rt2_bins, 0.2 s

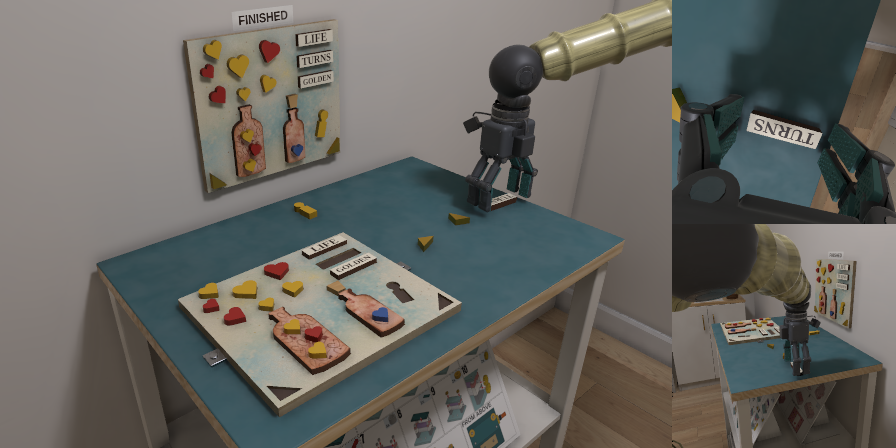R 613 -300 21, 0 0 -100, -23 -97 0, 92. Base. Camera 157 582 477, 63 -62 -47, -71 -70 -2

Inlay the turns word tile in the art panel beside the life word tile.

0 128 128 126 128 128 128 98 128 128 128
